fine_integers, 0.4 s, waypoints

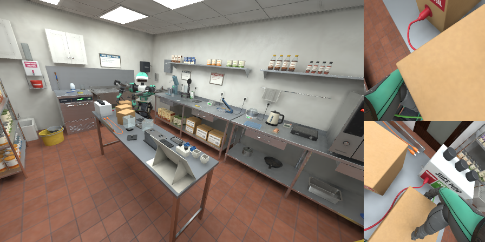R 537 -167 1038, -25 20 -95, 77 -56 -32, 90, tips 15 -6 125, 24 99 126, 6 99 125, -10 40 66, -21 39 60. L 404 -65 918, -25 -54 -80, -47 -66 59, 26, tips 13 -26 124, 24 -66 126, 5 -67 126, -10 -41 60, -22 -39 54. Base. Camera 2564 1046 1679, -92 -8 -38, -12 99 9
53709,-16720,103817,-25313,-12880,2013,9041,1459,-630,12462,2358,9905,12571,643,9918,12547,-990,4039,6623,-2100,3887,5952,40425,-6454,91812,23989,-7233,-1094,2555,1268,-2603,12431,2359,-6628,12564,548,-6686,12597,-1041,-4132,5957,-2181,-3924,5435,0,0,0

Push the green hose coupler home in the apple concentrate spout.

53306,-16458,103756,-25250,-12844,2102,7505,1468,-541,12461,2296,9054,12662,620,9153,12603,-995,4046,6642,-2129,3947,5894,38724,-5332,91823,24266,-6383,-1319,1910,1507,-3182,12332,2360,-6284,12514,629,-6371,12493,-1037,-4015,6554,-2060,-3946,5949,0,0,0
